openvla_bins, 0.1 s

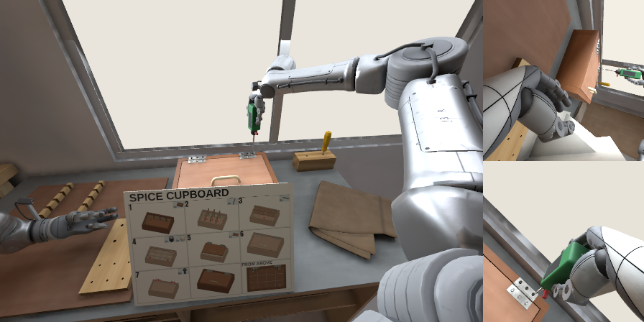R 56 -173 791, -6 81 58, -38 -55 74, 36, tips 15 27 133, 25 78 136, 7 79 135, -11 46 60. L -403 158 567, 94 -23 -23, -28 -19 -94, 24, tips 15 -30 134, 26 -70 135, 6 -70 136, -11 -44 71. Base. Head -26 35. Camera 593, 0 -82 -58

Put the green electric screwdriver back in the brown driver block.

139 126 123 128 130 129 52 128 128 128 128 128 128 128 128 128 128 128 128 128 128 128 128 128 128 59 128 128 128 128 128 128 128 128 128 128 128 128 128 128 128 128 128
